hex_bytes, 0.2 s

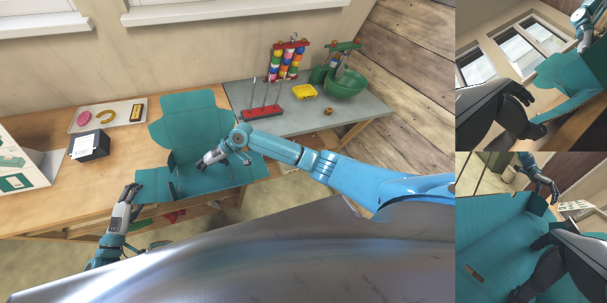R -59 592 304, -4 99 10, -97 -2 -25, 96, tips 16 -9 122, 21 100 126, 4 106 125. L -320 556 169, 4 58 81, -2 81 -58, 52, tips 15 -13 124, 21 -80 125, 4 -81 125. Base. Head -15 57. Camera 607, 0 84 54, 100 0 0

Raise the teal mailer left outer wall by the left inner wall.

80080080080080080025A8008008008008008008008008008A86887397C983081F75A800800800800800800800800800800800800800800
